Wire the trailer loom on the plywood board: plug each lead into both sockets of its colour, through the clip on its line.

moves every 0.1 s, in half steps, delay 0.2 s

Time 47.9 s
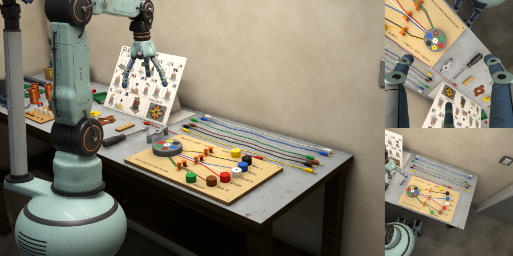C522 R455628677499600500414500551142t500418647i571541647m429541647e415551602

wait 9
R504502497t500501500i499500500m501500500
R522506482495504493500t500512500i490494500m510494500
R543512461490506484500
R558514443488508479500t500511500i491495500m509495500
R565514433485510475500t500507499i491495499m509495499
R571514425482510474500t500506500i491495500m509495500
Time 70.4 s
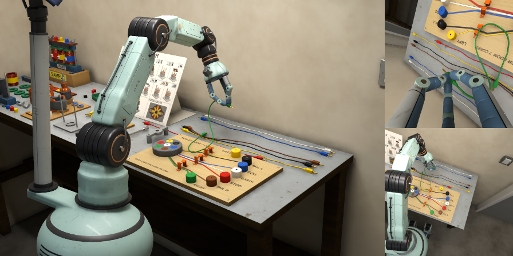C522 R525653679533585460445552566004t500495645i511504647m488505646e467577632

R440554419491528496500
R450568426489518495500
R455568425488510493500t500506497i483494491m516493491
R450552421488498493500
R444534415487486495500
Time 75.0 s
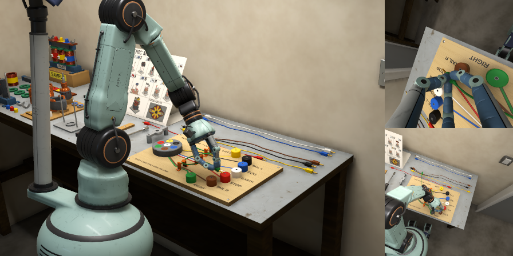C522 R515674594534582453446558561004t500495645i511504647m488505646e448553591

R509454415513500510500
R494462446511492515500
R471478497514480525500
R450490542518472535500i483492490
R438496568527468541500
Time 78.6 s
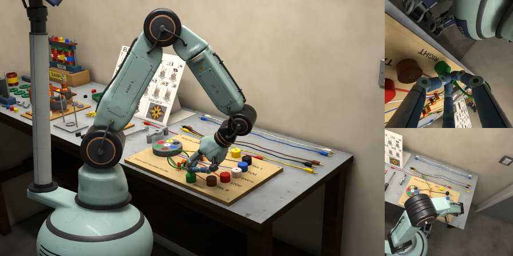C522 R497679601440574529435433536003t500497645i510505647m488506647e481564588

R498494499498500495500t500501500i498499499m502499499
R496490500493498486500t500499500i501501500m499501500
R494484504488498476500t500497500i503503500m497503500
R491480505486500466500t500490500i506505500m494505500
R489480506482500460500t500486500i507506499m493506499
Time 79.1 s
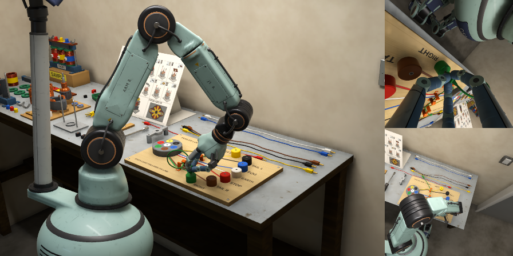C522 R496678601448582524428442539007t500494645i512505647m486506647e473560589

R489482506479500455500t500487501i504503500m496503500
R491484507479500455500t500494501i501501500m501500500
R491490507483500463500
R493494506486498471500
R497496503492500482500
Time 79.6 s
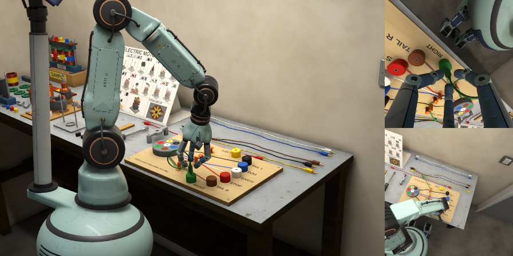C522 R494674602481598510413478545025t500480646i518510647m481510647e448552588

R499498502498500495500
hold
hold
R499502497t500505500i495497500m504498500
R499504497
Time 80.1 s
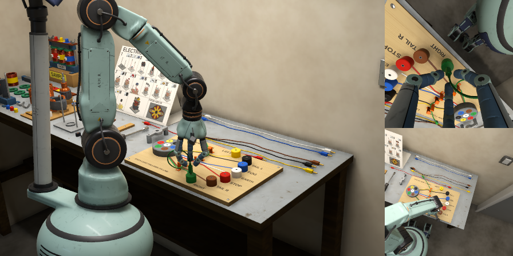C522 R494673603491599505412490546023t500481646i517510647m483509647e438551586

R501504498t500505500i495497500m505498500
R500502500t500505500i494497499m505497500
R500502500t500505500i494497499m505497500
R500504500t500505500m505497500
R500506500t500505500i496498500m505497500
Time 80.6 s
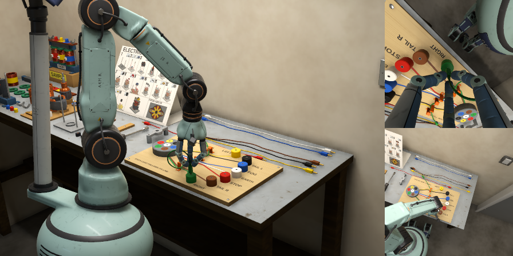C522 R494674602491599505412490546010t500488647i511506647m489507647e439551586

R500508500t500500499i501500500m503498500
R500512500t500504498i494496497m506496497
R500516500t500509495i488493493m512493492
R500518500t500512494i484491491m515491490
R500520500
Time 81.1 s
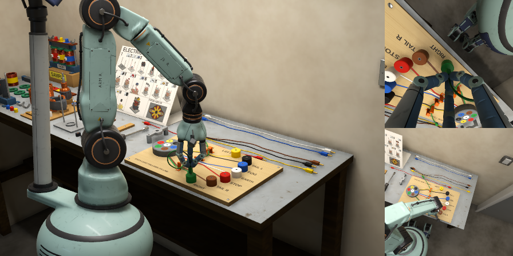C522 R494675603491599505412490545003t500491646i509505646m492505647e440551586

R500516500
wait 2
R500506500t500509495i486493492m513492492
R500496500t500501498i495497496m505497496
R498486499t500493500i504503499m495502499
R498474499t500490501i507505500m492504500
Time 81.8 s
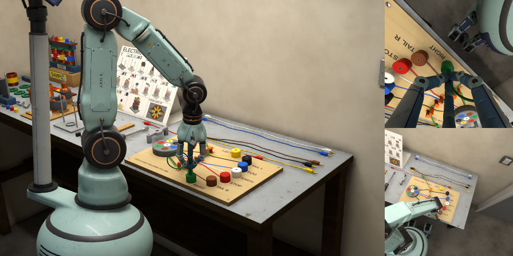C522 R494676602491599505412489546002t500492646i509504647m492505647e440551586

R493456495t500490501i509506501m491505501
R488442493500502500500t500495501i506504501m494504501
R490446494500504500500
R496474498
R500494500
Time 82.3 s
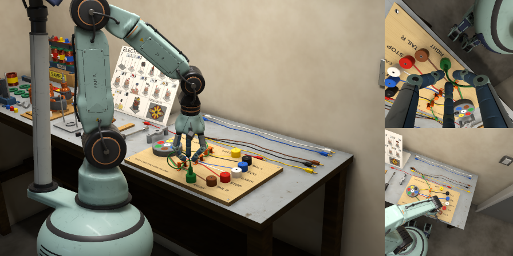C522 R493667602491599505412490546021t500481647i516509646m484509647e431551584

hold
hold
hold
R514500514501530503500
R525500529501562503500
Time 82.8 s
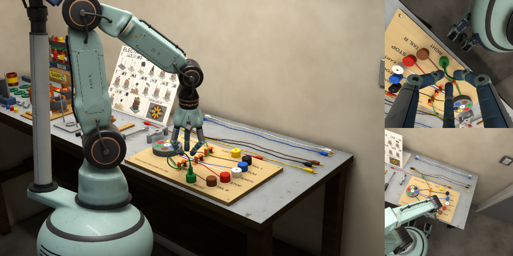C522 R492663601491599505412490547022t500481647i516510646m484510647e428551583

R531500541502584505500
R532498550503596508500
R527498556504598510500
R521498560504600510500
R518498563506600513500
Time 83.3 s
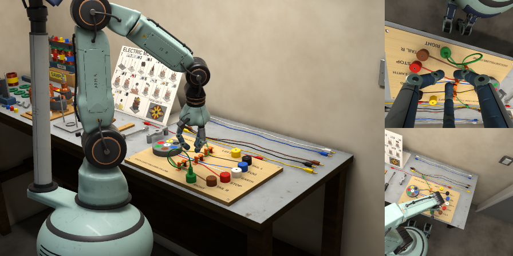C522 R498663610492599511454486588022t500481647i516510646m484510647e435551584

R516496567506600517500
R513500568504598521500
R511504569505600524500
R504510569504596528500
R500514569502596531500
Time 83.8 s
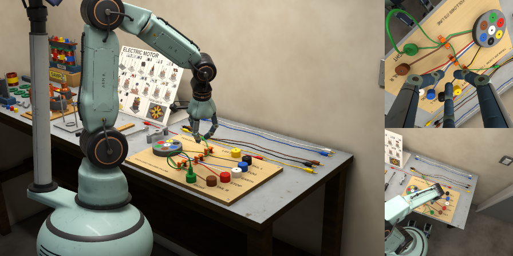C522 R503663628492597521546485587022t500481647i516510646m484510647e442552587

R499516571500596532500
R499516571499598534500
R500516574498598536500
R502516570496594537500
R502516570495596539500
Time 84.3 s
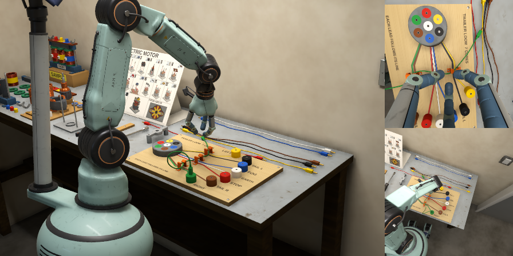C522 R503666648488595529599508515022t500481647i516510646m484510647e452554593

R502516570495598539500
R502516570495596539500
R504518569494594541500
R506520565494590541500
R504522560493584538500
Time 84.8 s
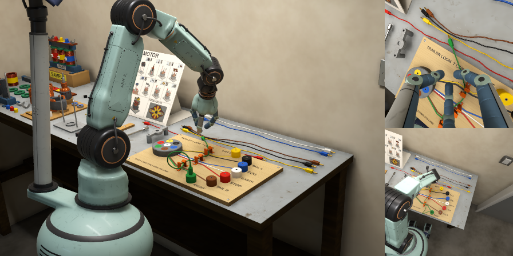C522 R503671668483592537563538432022t500481647i516510646m484510647e461559602

R503530551494568532500
R501538539497546523500
R501542524500522511500
R500542515499508502500
R501532509500502500500
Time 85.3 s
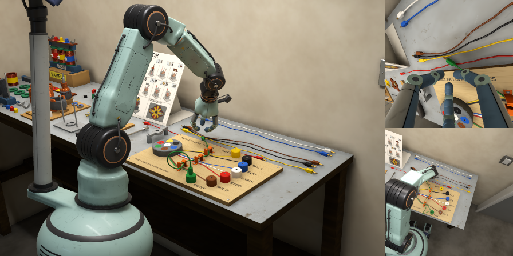C522 R504679684481589543491542410022t500481647i516510646m484510647e469566613

R500520504
R499510502
hold
hold
hold
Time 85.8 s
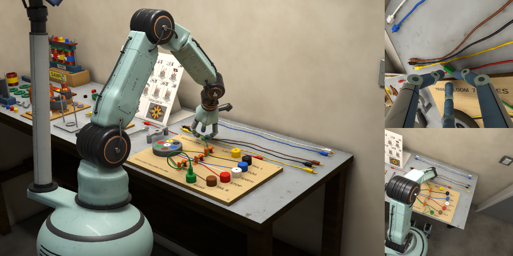C522 R504686686482588543489541410022t500481647i516510646m484510647e471569616

R502500501
R502504505503502499500
R501506507504502500500
R501506507504502500500
R501506507504502500500
R501506509504502500500
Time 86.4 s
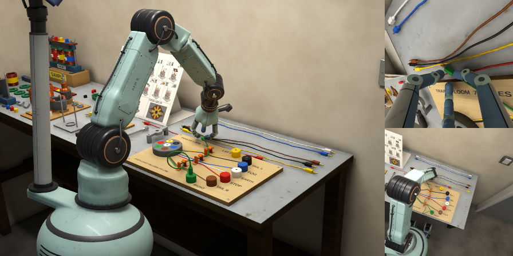C522 R504687687482588545488543411022t500481647i516510646m484510647e472569616

R501506509504502500500
R501508509504502500500
R500508506504502500500
R499508502
R500508500
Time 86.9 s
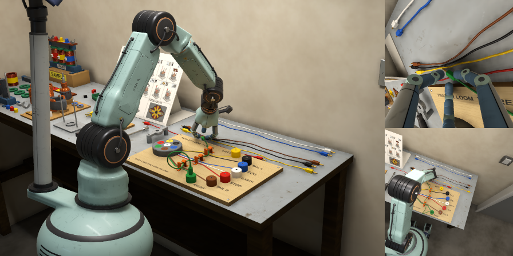C522 R505688689484586548487547413022t500481647i516510646m484510647e473570617

R500508500
hold
hold
R500502500
Rm500501501
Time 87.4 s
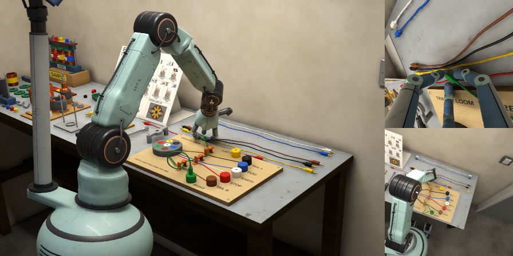C522 R505690690484585550486548413021t500481647i516510646m484508646e473571618

R500500500
Rm500502501
hold
hold
hold
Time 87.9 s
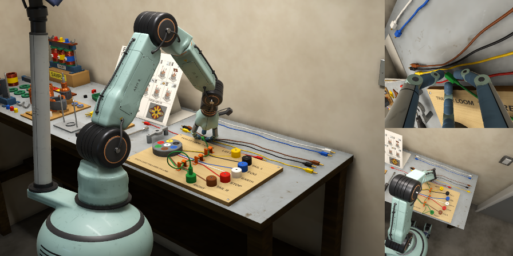C522 R505690690484585549486548413021t500481647i516510646m484508647e473571618

Rm500503500
Rt500504499i498498500m503500500
R500502500t500506500i496498500m505499500
Ri496498500m504498500
R500504500t500505500i498499500m500501500
R500506500t500505500i500501500m499501500
Rt500505500i501501500
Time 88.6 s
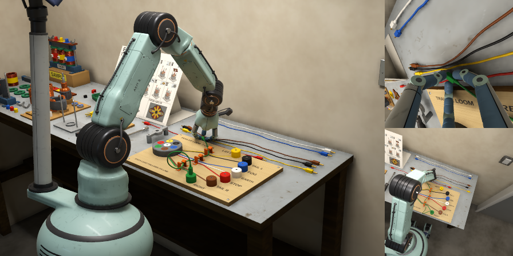C522 R505690690484585550486548413014t500487647i515508647m487507647e473571618

R500504500t500505500
R500506500t500502499i497498499m502500500
Rt500505496i492495496m507497496
hold
Rt500505497i493497497m507498497
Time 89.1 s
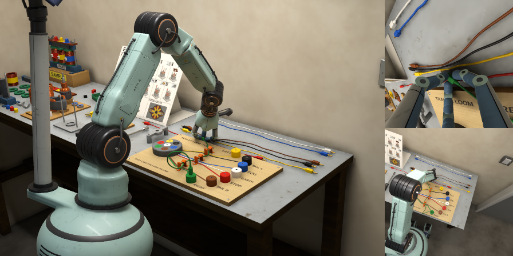C522 R505690690484585550486548413011t500491647i514508646m487506646e474572618

hold
Rt500506497i493498497m508498497
Rt500507496i492497496m509497496
Rt500508496i491497495m510497495
Rt500508496i490496495m511496495
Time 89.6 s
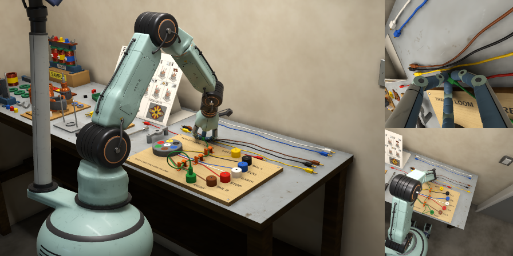C522 R505691690484585550486548413008t500491646i512506646m488505645e474572618

Rt500508496i488496494m512495494
hold
hold
hold
hold
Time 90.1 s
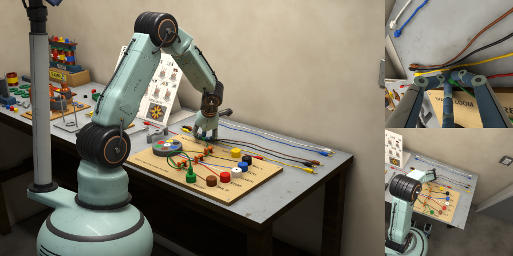C522 R505691690484585550486548413007t500492645i512506645m488505645e474572618

R499494497
R499482493501498498500
R498478484505496493500t500505498i487495493m513496493
R499480471507494488500m514496493
R499486461509490482500
R498492452510488480500t500504498
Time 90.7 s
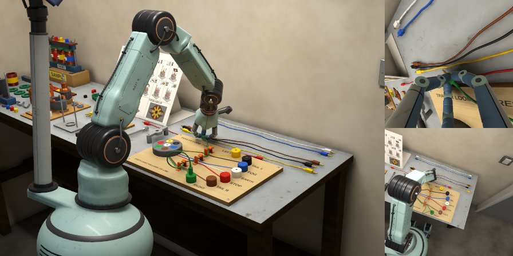C522 R504688688485585551488550414005t500495644i511507645m488504645e472569616

R496498446508484481500m514497493
R495500448507480483500
R495502453506478491500t500503498m515497492
R495502455503474497500
R493502458503470499500i487495493m515498492
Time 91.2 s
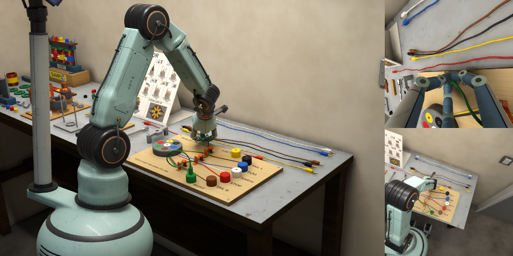C522 R504685675492582557508557419004t500495644i511507645m488504645e468564608

R494502463504468502500
R496502466503466503500t500503499
R497502471503466503500i486495493
R497502475504468502500
R498502480502470501500
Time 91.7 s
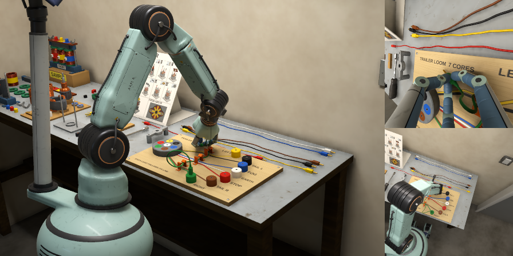C522 R502686663475579555533561428005t500495644i511507645m489504645e474565605

R499500487501476503500m516498492
R499500491501484503500
R500500496t500502499i486495492m516499492
hold
Ri485495492
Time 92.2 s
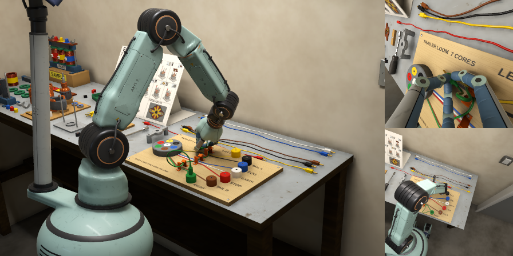C522 R501686659462578550547563438004t500495644i512507646m489504645e477567606

hold
R500498500
R501488503507504505500
R502474505513508510500t500501499
R505462504517514511500
R505454504519518512500t500506497i488493493m512495494
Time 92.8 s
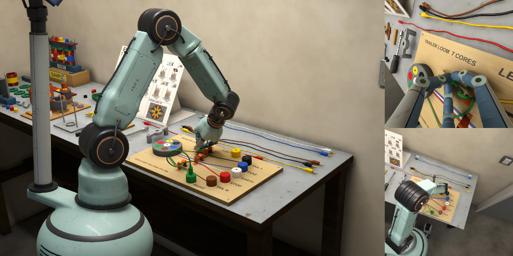C522 R501685659462576552545565439004t500495644i511507645m489505645e477567605

R509450499518526509500
R514448493516534509500
R518448488513538505500
R521450485511540505500
R524460479509538504500
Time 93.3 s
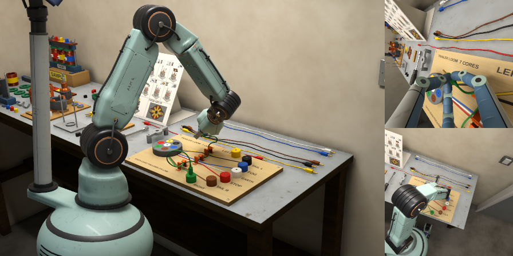C522 R504672660468563571526578443004t500496644i512507645m488504645e473563599

R526470474508532501500
R528478468506530500500
R529484466504528500500
R528490468504524500500
R527494470503522499500
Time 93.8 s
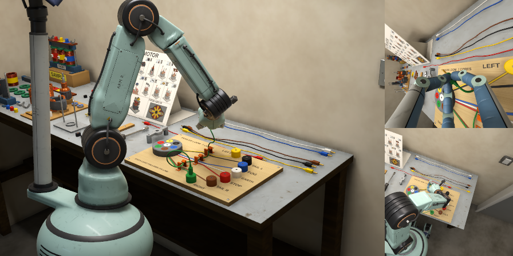C522 R511661654494556583504583444004t500496644i511506645m488504645e463557593

R525500471500518500500
R522504472500514500500
R521508476500512500500
R520508478500510500500
R520508478500508500500i489493494m514495492
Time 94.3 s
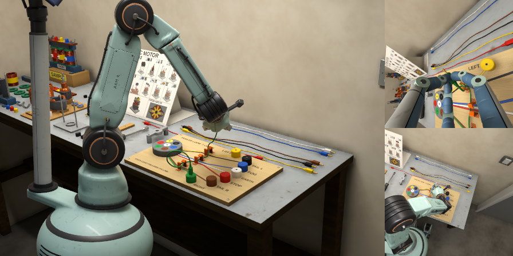C522 R520660645510554584493584447004t500496644i511506645m488505646e462556590

R519508480498506499500
R516508483500506500500t500504498i490494494m512496494
R513506488500504500500
R510504491
R507502494498502499500
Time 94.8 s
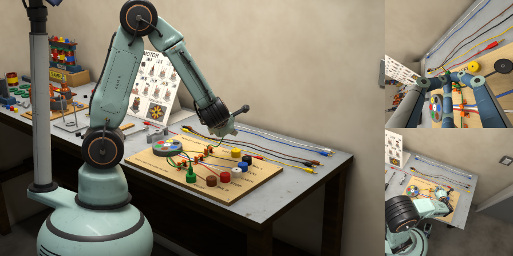C522 R525663640516553583489585448000t500497643i509506645m489503645e466557589

hold
R500500500
hold
hold
R491502496500498500500
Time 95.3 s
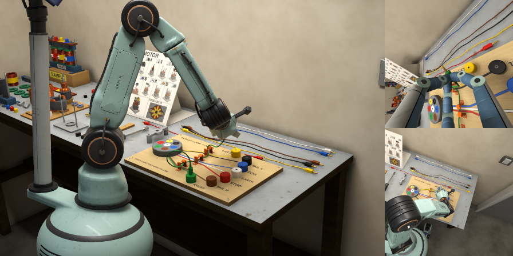C522 R526663639517554582489584447000t500497643i509506645m489503645e466557589

R481504492497494501500
R474504489496492500500
R471502486493492501500
R469504485493490501500
R470506484493488501500
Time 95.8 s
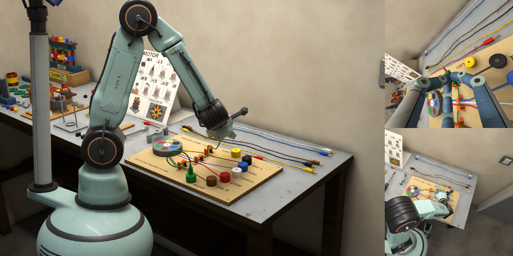C522 R522664637513556582491583445000t500497644i509506645m490503645e465557589

R473506482493486501500
R474506483491484501500
R476506484491484501500t500505498i490494495
R480506485493486501500
R486506488496488500500t500499503i500499502m502500502
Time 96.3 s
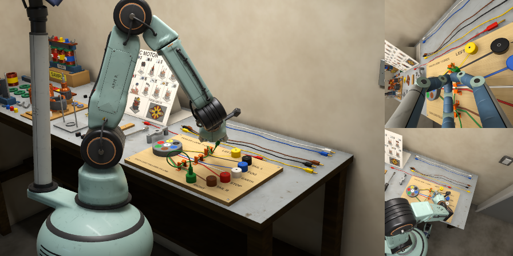C522 R513666632503562578498578438000t500497644i508505644m491504645e462556588

Ri499499502
R498500499i498498501m503500501
Ri495497499m507498499
R500500500i494496499
R502502501497492497500t500501499i497499498m504499498
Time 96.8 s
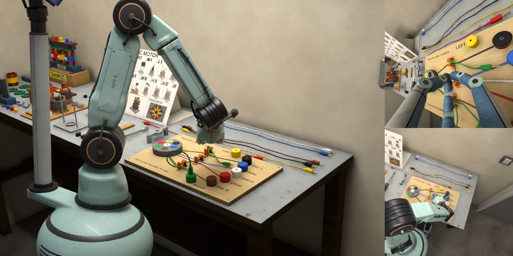C522 R511666630498564577502577436002t500496647i509505648m490504648e462556588

R504502502492468484500t500496500i501501499m500502498
R506500502485444472500t500489499i506504498m495505498
R507500505480424464500t500485500i508505499m493506499
R507502505478408459500m493505500
R507502505478402459500m495503500
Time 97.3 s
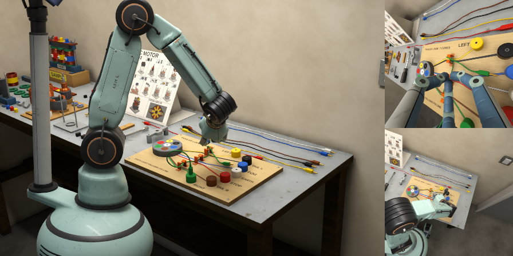C522 R511667630486571569533569436008t500489646i511506646m489506647e463556588

R508502507477398461500
R506502507476396464500
R507504505476398469500
R507504505475398472500
R504504506473398476500
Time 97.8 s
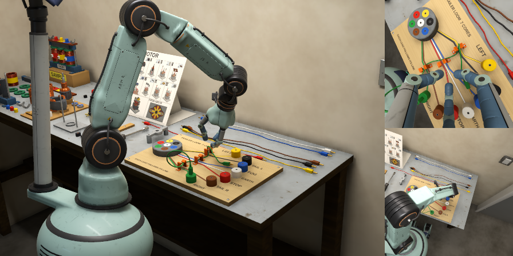C522 R512668631469591526594534492024t500480647i517510647m483510646e465558594

R504504506472394480500
R504504506470394484500
R504504506467398486500
R504504506463398489500
R503504503459398494500
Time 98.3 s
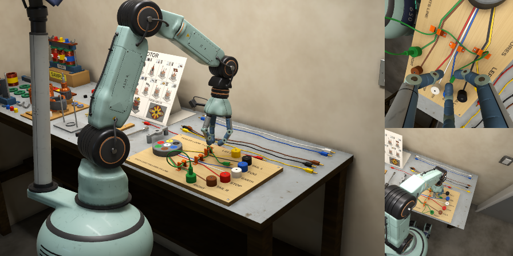C522 R514670631487596477565526571024t500480647i517510647m483510646e464560602

R503506503456400497500
R504506506453400498500
R502506505452404500500
R500510504452414502500
R503514503456430502500
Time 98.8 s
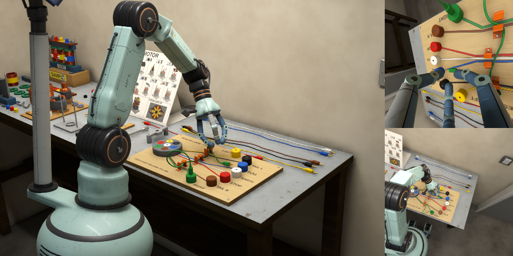C522 R516671631535577447479562576024t500480647i517510647m483510646e459562612

R504520500470452501500
R506526496482472501500
R507530494494488500500
R507532494
R505530493500500500500
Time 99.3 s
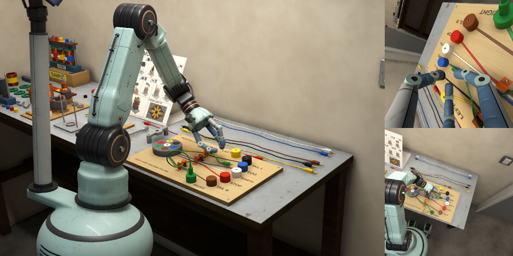C522 R518676631556564448453577544024t500480647i517510647m483510646e459565618

R504524495
R503518497
R503510499
hold
hold
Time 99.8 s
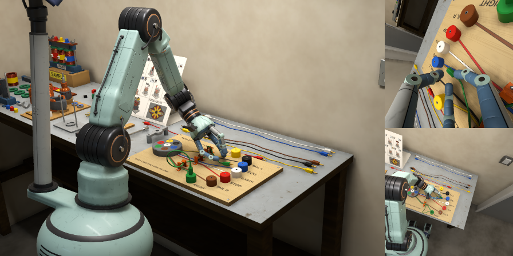C522 R519682630556564448453577543024t500480647i517510647m483510646e462568621

hold
R502500496505496504500
R506500491509490510500
R507500488512486513500
R506500490512484513500
R506500490511484515500
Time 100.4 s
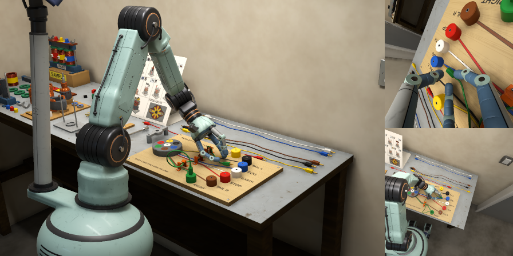C522 R520682629556568452448573544024t500480647i517510647m483510646e462566619

R508500490511484515500
R508500490511484515500
R508502490508484516500
R509500489508484516500
R508500490509488515500
